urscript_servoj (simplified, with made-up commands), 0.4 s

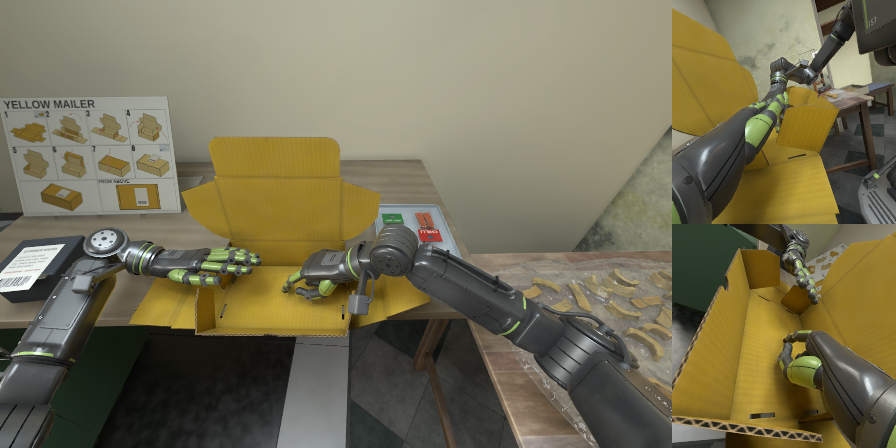R joints 49 28 -58 107 60 -61 -1, 448 18 859, 5 16 -99, 43 89 16, 0, tips 33 78 94, 28 111 121, 5 40 64, -9 37 59, -22 38 54. L joints 35 35 -17 72 115 -100 -62, 436 201 885, -31 -56 -77, -13 82 -55, 29, tips 55 -104 74, 26 -142 99, 4 -153 102, -17 -145 97, -38 -124 83. Torso joints 378. Base. Head -3 41. Camera 102 -4 1355, 75 -4 -65, -5 -100 0
right: servoj([0.8533, 0.4973, -1.0048, 1.8637, 1.0432, -1.0660, -0.0244])
right: rq_move(255)
right: set_thumb([0.033, 0.078, 0.094])
right: set_index([0.028, 0.111, 0.121])
right: set_middle([0.005, 0.040, 0.064])
right: set_ring([-0.009, 0.037, 0.059])
right: set_little([-0.022, 0.038, 0.054])
left: servoj([0.6152, 0.6180, -0.3046, 1.2552, 1.9993, -1.7380, -1.0762])
left: rq_move(179)
left: set_thumb([0.055, -0.104, 0.074])
left: set_index([0.026, -0.142, 0.099])
left: set_middle([0.004, -0.153, 0.102])
left: set_ring([-0.017, -0.145, 0.097])
left: set_little([-0.038, -0.124, 0.083])
set_torso([0.378])
set_base([0.000, 0.000, 0.0000])
set_head([-0.0548, 0.7151])

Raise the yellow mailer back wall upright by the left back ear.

right: servoj([0.8699, 0.4864, -1.0198, 1.8490, 1.0404, -1.1070, -0.0154])
right: set_index([0.026, 0.094, 0.126])
right: set_middle([0.005, 0.041, 0.064])
right: set_little([-0.021, 0.038, 0.054])
left: servoj([0.6168, 0.6118, -0.3182, 1.2290, 1.9941, -1.7473, -1.0605])
left: rq_move(175)
left: set_thumb([0.056, -0.104, 0.074])
left: set_index([0.027, -0.145, 0.095])
left: set_ring([-0.017, -0.145, 0.098])
left: set_little([-0.042, -0.121, 0.087])
set_head([-0.0529, 0.7124])
